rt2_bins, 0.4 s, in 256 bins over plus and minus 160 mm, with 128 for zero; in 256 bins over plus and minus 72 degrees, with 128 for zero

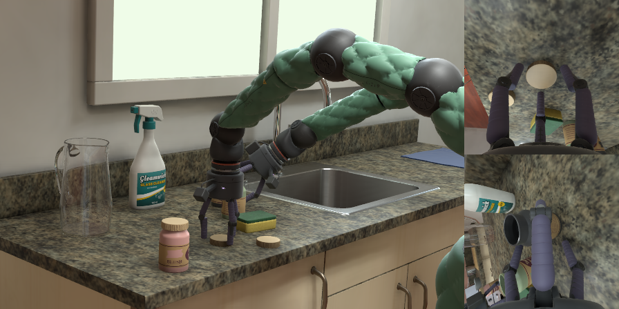R 853 -16 49, 60 48 -64, 29 -88 -38, 87. L 632 251 18, 0 0 -100, 79 61 0, 68. Camera -488 1496 511, 65 -74 -18, -74 -67 5

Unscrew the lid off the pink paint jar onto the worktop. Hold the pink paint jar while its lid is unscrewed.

0 104 111 148 128 128 130 37 128 128 147 128 128 125 84
